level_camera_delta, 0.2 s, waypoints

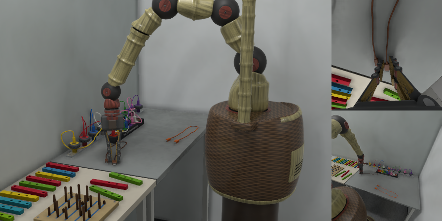R -218 712 1758, 3 99 -15, 99 -2 11, 16. Base. Camera 734, 0 28 96, 100 0 0

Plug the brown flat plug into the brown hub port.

R499480501500501501484 B500500500
